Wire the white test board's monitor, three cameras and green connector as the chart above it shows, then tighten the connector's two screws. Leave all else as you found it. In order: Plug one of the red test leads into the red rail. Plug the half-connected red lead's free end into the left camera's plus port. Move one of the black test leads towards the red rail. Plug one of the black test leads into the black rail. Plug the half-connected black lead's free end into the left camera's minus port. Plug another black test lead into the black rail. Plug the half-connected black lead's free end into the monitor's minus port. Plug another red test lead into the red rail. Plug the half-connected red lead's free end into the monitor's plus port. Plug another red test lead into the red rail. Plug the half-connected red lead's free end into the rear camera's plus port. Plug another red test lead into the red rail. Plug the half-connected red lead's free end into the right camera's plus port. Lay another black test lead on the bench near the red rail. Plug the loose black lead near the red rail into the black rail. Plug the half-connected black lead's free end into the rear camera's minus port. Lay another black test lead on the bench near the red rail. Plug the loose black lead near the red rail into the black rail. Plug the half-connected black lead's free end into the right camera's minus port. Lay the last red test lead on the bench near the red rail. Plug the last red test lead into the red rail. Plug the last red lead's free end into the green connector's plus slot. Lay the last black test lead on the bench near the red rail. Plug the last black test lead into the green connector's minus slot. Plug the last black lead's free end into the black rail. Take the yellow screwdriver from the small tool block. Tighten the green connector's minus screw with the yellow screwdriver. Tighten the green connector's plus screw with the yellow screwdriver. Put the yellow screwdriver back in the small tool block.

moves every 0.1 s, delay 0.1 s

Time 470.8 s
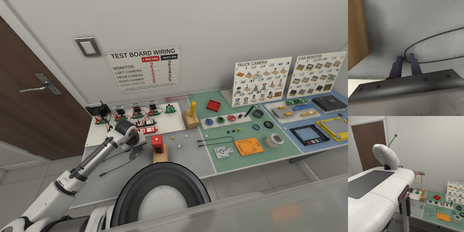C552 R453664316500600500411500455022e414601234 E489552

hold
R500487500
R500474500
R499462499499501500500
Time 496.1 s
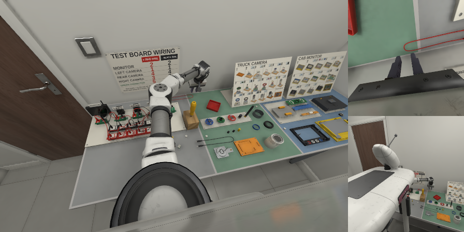C552 R540650427494596527402500480026e489583339 E489552

R500522509
R499523509e515510500
R500521506
R500516503
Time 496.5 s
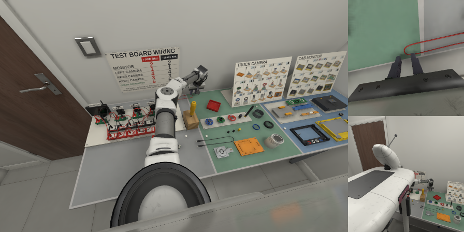C552 R540659430494596527402500480026e495588339 E489552

R500511501
R500506500
R500504500
R500504500
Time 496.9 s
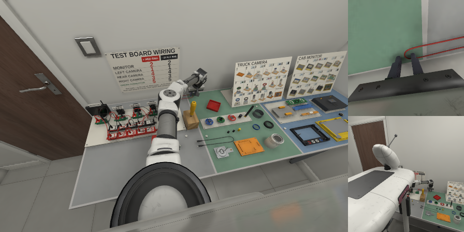C552 R540663431494596527402500480026e497591339 E489552

hold
hold
R500503500500500500474
R500502500
hold
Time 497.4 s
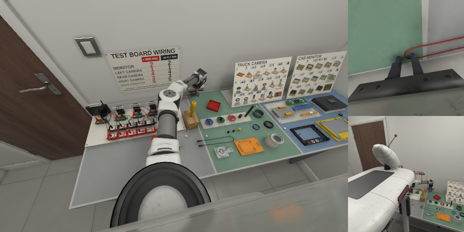C552 R540663431495596527402500480026e497591339 E489552

hold
hold
hold
hold
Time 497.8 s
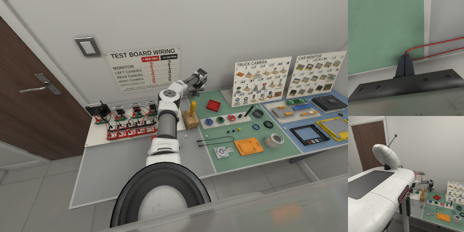C552 R541663431495596528402500480000e497591339 E489552

hold
R498501500500500501526
hold
hold
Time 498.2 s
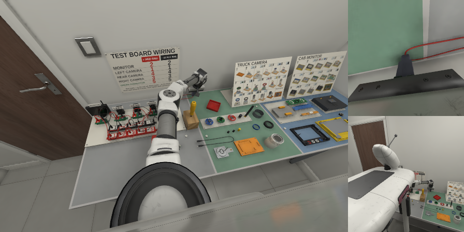C552 R540663431494596528402500480000e497591339 E489552

hold
hold
hold
hold
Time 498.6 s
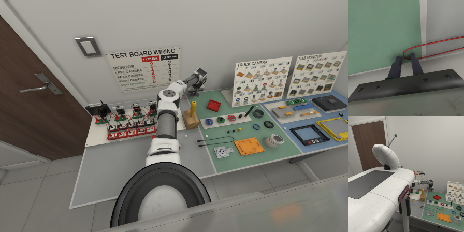C552 R540663431494596527402500480026e497591339 E489552

hold
R502493498
R503484495
R501475494
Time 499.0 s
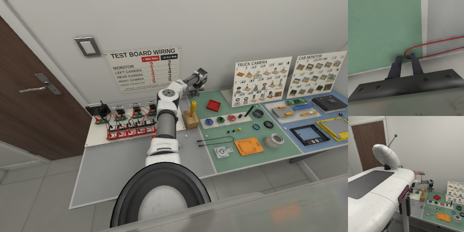C552 R540660430494596528402500480026e495589339 E489552

R501473493
R501476494e489484500
R502483495e493487500
R501491497
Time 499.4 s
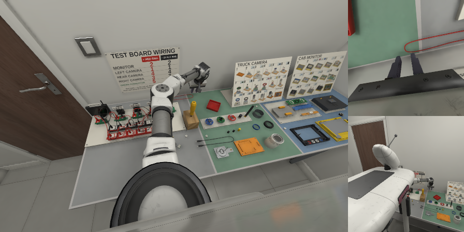C552 R541650427494596528402500480026e491584339 E489552

R500497499499500500500
hold
hold
R500492500
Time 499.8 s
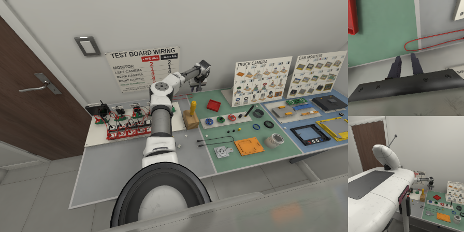C552 R541649427494596527402500480026e490582339 E489552

R500484500
R498488500
R497500499
R498510499
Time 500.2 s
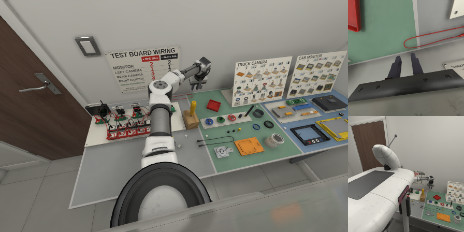C552 R540644427494596527402500480026e489580339 E489552

R499513500
R500509500
hold
hold
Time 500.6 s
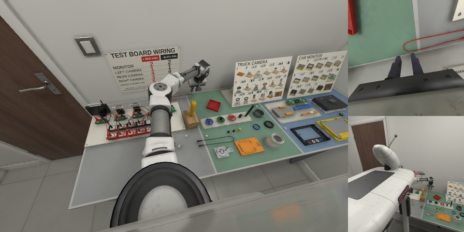C552 R540648426494596527402500480026e489582339 E489552

R500500500
R500501501
R500508504
R501515506
R501522508
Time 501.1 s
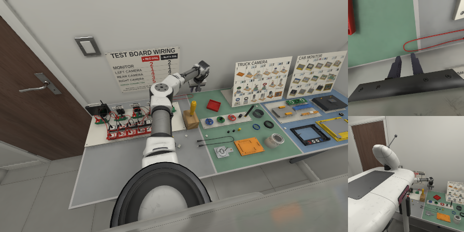C552 R540651428494596527402500480026e490583339 E489552

R500524509e516511499
R500521506e513509499
R500516503e507507498
R500511501
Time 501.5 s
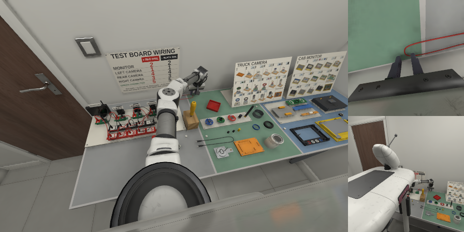C552 R540661431494596527402500480026e496589339 E489552

R500507500
R500504500
R500503500
R500502500
